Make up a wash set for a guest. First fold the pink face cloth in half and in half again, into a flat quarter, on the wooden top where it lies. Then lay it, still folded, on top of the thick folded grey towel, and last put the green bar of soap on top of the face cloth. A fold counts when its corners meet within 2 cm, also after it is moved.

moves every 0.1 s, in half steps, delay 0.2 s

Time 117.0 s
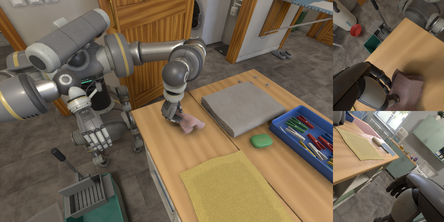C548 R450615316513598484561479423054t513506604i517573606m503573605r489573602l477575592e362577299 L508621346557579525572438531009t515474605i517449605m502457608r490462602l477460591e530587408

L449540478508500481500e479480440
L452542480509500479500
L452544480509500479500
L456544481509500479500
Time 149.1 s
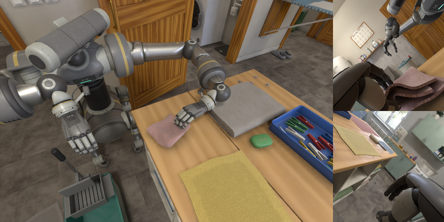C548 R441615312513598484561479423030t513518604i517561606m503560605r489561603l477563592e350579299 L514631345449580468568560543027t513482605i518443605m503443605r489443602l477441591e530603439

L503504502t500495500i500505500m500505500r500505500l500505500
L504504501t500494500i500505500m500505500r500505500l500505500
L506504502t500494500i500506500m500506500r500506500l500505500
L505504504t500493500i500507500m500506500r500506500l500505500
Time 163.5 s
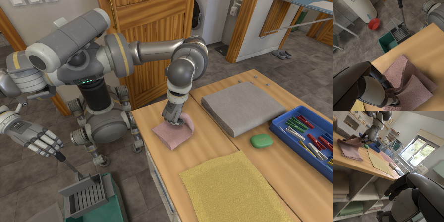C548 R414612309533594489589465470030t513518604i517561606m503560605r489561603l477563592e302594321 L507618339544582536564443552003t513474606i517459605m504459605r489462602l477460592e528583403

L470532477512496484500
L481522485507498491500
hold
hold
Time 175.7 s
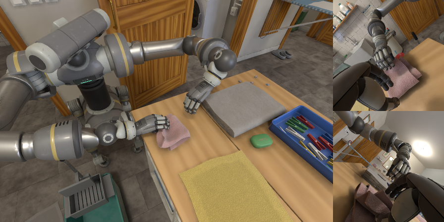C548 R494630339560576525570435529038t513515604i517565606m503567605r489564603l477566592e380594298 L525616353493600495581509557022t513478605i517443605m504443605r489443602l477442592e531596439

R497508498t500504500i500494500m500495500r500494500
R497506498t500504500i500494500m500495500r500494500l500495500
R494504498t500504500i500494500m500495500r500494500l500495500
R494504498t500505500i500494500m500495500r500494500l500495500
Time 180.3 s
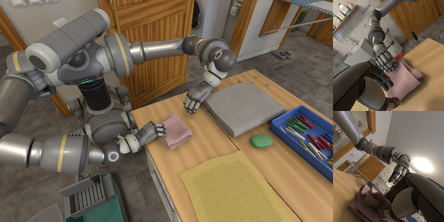C548 R495633338563564544553423536006t513526606i518544606m503545606r489542602l476543592e386591300 L525616353493600495581509557022t513478605i517443605m504443605r489443602l477442592e531596439

R500492500t499507498m500500499r500500499l501502499
R497492498t499503498i500509497m500503499r500503500l500505500
R494492495t499503499i500505498r500501500l500502500
R492496494t499498500i500506498m500505500r500505500l500505500
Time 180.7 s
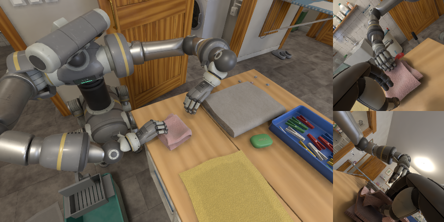C548 R495631339563564544553424536008t513530604i518551606m503549605r489548602l477550592e386590300 L525616354493600495581509557022t513478605i517443605m504443605r489443602l477442592e531596439

R489498494t499496500i500501501m500505500l500504500
R486498492t500491500i500502501m500506500r500507500l500507500
R484500488t500489500i500504501m500507500r500509500l500508500
R480502484t501490500i500506500m500507500r500509500l500509500
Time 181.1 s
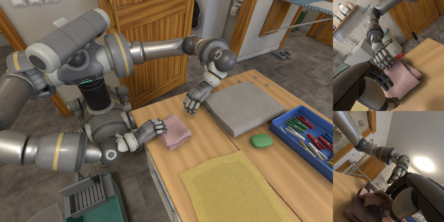C548 R493630337563564544553423536015t512528604i518557605m503555605r489553602l477555592e383589300 L525616353493600495581509557022t513478605i517443605m504443605r489443602l477442592e531596439

R475504483
R469502481498504503500
R465500477495508506500
R460498473495512509500
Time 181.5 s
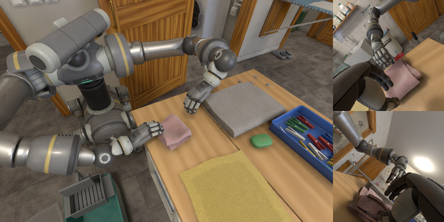C548 R488631334563565543553424536032t513517604i518562605m503562605r489563602l477564592e378588298 L525616353493600495581509557022t513478605i517443605m504443605r489443602l477442592e531596439

R461500472494516511500
R475500483
R492500494
R500502500499500502500
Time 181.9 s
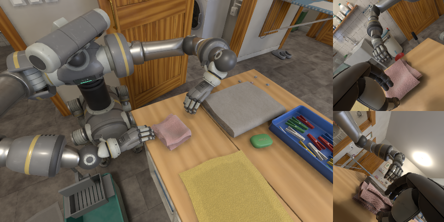C548 R480630328562570534562429534033t513517604i518563605m503562605r489563602l477565592e369585298 L525616354493600495581509557022t513478605i517443605m504443605r489443602l477442592e531596439

Re503490502
hold
hold
R511498519498504506500t500497500i500502500m500502500r500502500l500502500
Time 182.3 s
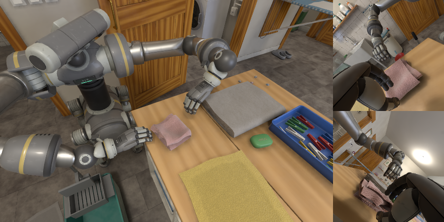C548 R479631328562571534562429534033t513517604i518563605m503562605r489563602l477565592e369583298 L524616353493600495581509557022t513478605i517443605m504443605r489443602l477442592e531596439

R523494539494510513500
R527492549493512515500
R524494547493510515500
R522496540494508513500
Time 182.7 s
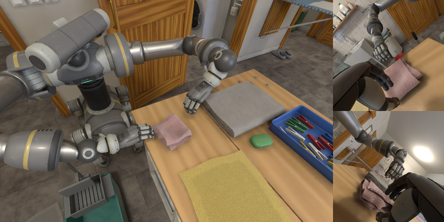C548 R483630333559576529568434533037t513514604i518564605m503564605r489565602l477566592e372583298 L525616354493600495581509557022t513478605i517443605m504443605r489443602l477442592e531596439

R524496534496508512500
R523498523
R523498513
R519500505
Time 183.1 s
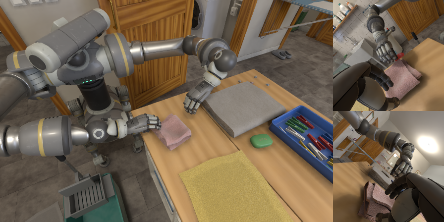C548 R487629341553582522576443531038t513514604i518565605m503564605r489565602l477567592e377586298 L525616354493600495581509557022t513478605i517443605m504443605r489443602l477442592e531596439

R518500504
R513498503
R510498503
R507494501
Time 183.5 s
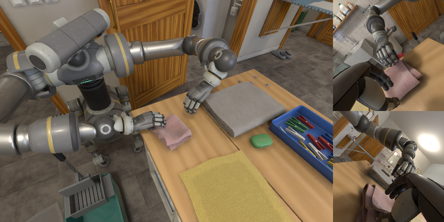C548 R491629342553582522576443531038t513514604i518565605m503564605r489565602l477567592e381587299 L525616354493600495581509557022t513478605i517443605m504443605r489443602l477442592e531596439

R507490501
R507486501
R506486502
R508486503
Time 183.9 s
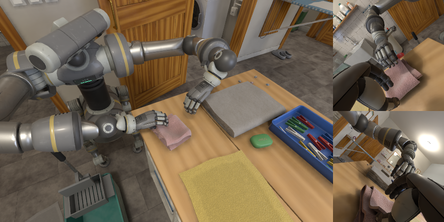C548 R493628343553582523576442531038t513514604i518565605m503564605r489565602l477567592e382584300 L525616353493600495581509557022t513478605i517443605m504443605r489443602l477442592e531596439

R510484503
R512484501
R512488501
hold
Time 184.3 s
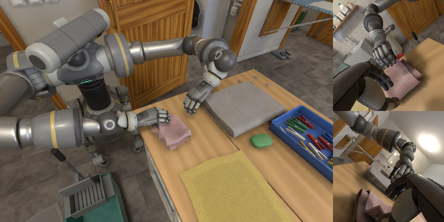C548 R495624344553582522576442531038t513514604i518565605m503564605r489565602l477567592e384580301 L525616353493600495581509557022t513478605i517443605m504443605r489443602l477442592e531596439

R502498501
hold
hold
R502506501498500503500t500501500i500499500
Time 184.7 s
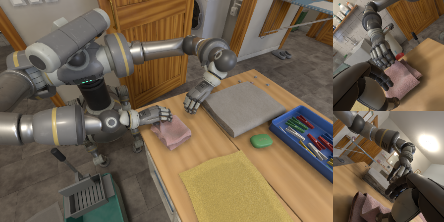C548 R496623344553582522576442531038t513514604i518565605m503564605r489565602l477567592e385579302 L525616353493600495581509557022t513478605i517443605m504443605r489443602l477442592e531596439

R502510501496500505500t500502500m500499500r500498500l500499500
R500512503496500505500i500500501m500500501r500496500l500496500
R499512502496500505500t500506500i500498500m500499500r500495500l500495500
R497514500498500506500t500502500i500498500m500498500r500498500l500499500
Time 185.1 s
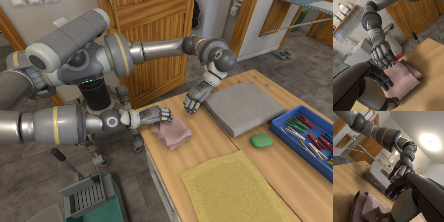C548 R496624344551583521577445532036t513515604i518564605m503564605r489564602l477566592e386578303 L525616354493600495581509557022t513478605i517443605m504443605r489443602l477442592e531596439

R497512500498500506500t500503501i500495500m500495500r500497500l500497500
R497508500t500503500m500495500r500497500l500496500
R496506499t500504500i500495500m500495500r500495500l500495500
R494504498t500504500i500495500m500495500r500495500l500495500
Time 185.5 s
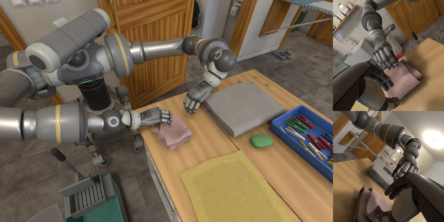C548 R496627344548586519579448533029t513519604i518561605m503561605r489559602l476562592e387575304 L525616354493600495581509557022t513478605i517443605m504443605r489443602l477442592e531596439

R495502496t500504500i500495500m500495500r500495500l500495500
R494502498t500504500i500495500m500495500r500496500l501495500
R494504498t500504500i500495500m500495500r500495500l501495500
R494504498t500504500i500495500m500495500r500495500l500494500
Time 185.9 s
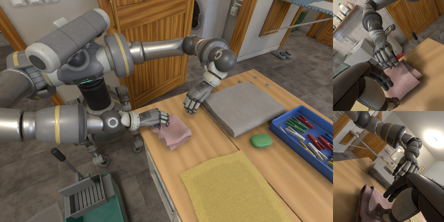C548 R495628343548586519579448533018t513524604i518555605m503555605r489553602l476555592e386576303 L525616354493600495581509557022t513478605i517443605m504443605r489443602l477442592e531596439

R494504498t500504500i500495500m500495500r500494500l500494500
Rt499504500i500495500m500495500r500494500l500494500
R498500499501500498500t499504500i500495500m500495500r500494500l500494500
R493490499505500491500t500504500i500494500m500495500r501494500l500494500
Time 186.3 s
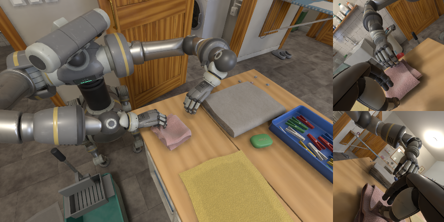C548 R493629343548586519579448533008t513528604i518549606m503548605r489547602l477548592e385577303 L525616354493600495581509557022t513478605i517443605m504443605r489443602l477442592e531596439

R484482498509500479500t500505500i500494499m500495500r501494500l500494500
R478486493511500473500t500505500i500493498m500494500
R476496491511500470500t500506500m500494500
R478506493509500472500t500506500
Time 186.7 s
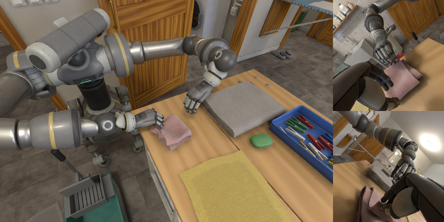C548 R491626343556579523573439530000t512532605i518542605m503542606r490540603l476541592e377593298 L525616354493600495581509557022t513478605i517443605m504443605r489443602l477442592e531596439

R479514494510500475500t501508499m500498499
R485516496510500477500t501508497i499498499m501497498
R491516498509500482500t501514496i499494498m501496498
R494510498t500502499i499499500m500502499r500504500l500504500
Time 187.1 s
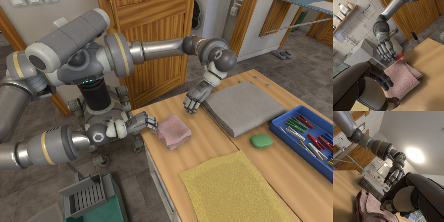C548 R487627341571564529560424525000t512535606i518542605m503539606r490538603l476539592e369615297 L525616353493600495581509557022t513478605i517443605m504443605r489443602l477442592e531596439

R498504499501500496500
hold
hold
Rt501503499
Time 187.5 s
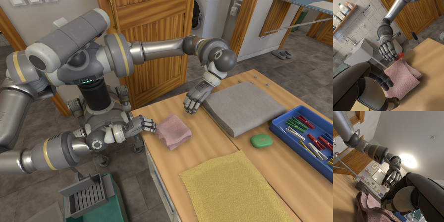C548 R486629341575558530554419522000t512535605i518543606m503541605r490541602l477543592e367620298 L525616354493600495581509557022t513478605i517443605m504443605r489443602l477442592e531596439

hold
hold
hold
Rt501503499
Ri500498499
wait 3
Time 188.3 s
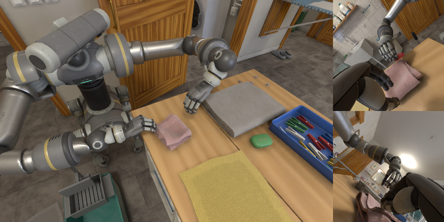C548 R486629341575559530554419522000t512534605i518542605m503542605r490542603l476543592e367620298 L525616353493600495581509557022t513478605i517443605m504443605r489443602l477442592e531596439

Rt501504499
hold
hold
hold
Rt501504499
Ri500501500
hold
hold
Rt501503499
hold
hold
Rt501504499
hold
hold
Ri501501500
hold
hold
Rt500503499
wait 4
Ri500501500
hold
Ri500502500m500501500r499501500l500501500
Rt501496500i501508502m500507501r499507500l499507500
Rt501487500i501516502m500512501r499517501l499514500
Rt501482500i501521501m500519500r500518500l500516500
Rt500486499i499517500
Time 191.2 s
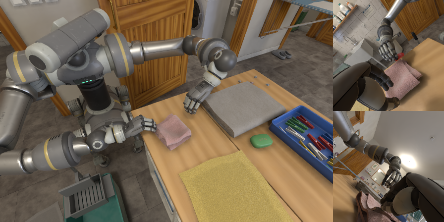C548 R486629341575559530554419522000t512532605i518543606m503546606r489546602l476547592e367620298 L525616353493600495581509557022t513478605i517443605m504443605r489443602l477442592e531596439

Rt500493499i499511498r501506499l501508499
Ri499504498l501505499
hold
Rr500501500
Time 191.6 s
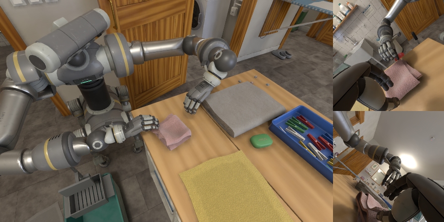C548 R486629341575559530554419522033t512517604i518563606m503562605r490562602l476562592e367620298 L525616353493600495581509557022t513478605i517443605m504443605r489443602l477442592e531596439

hold
R500500503499500504500
R502500504495500516500
R505500504490500525500
